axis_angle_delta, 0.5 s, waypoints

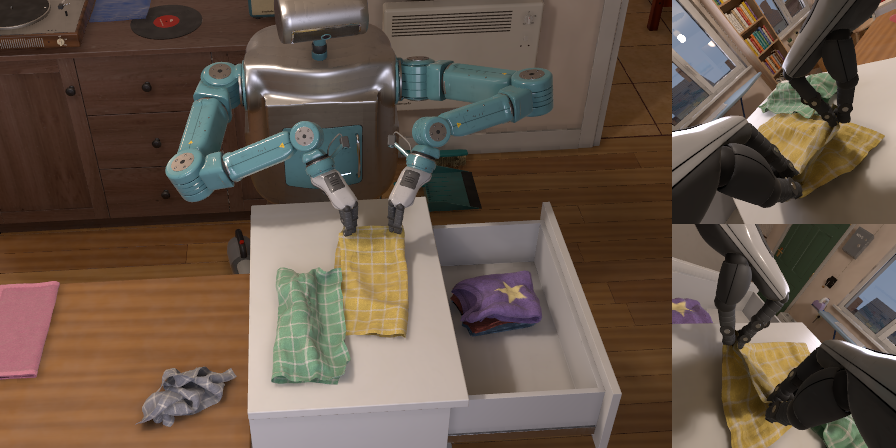R 493 47 273, 8 14 -99, 90 41 13, 0, tips 15 38 126, 22 50 126, 4 50 126. L 496 148 274, 8 -14 -99, -90 41 -13, 0, tips 15 -38 125, 21 -50 125, 4 -49 126. Base. Camera 2040 -29 1600, -76 2 -65, 5 100 -2

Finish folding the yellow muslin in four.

right position: 9.3 -0.9 6.2; rotation: -0.61 -0.34 -0.71 0.1; thumb: 0.0 1.0 -0.3; index: -0.1 -0.6 -0.2; middle: 0.0 -0.3 -0.1
left position: 9.7 -0.8 6.2; rotation: 0.73 0.68 0.06 0.2; thumb: 0.1 -0.9 -0.3; index: -0.1 0.6 -0.2; middle: 0.0 0.3 -0.1
base: 0.0 0.0 0.0
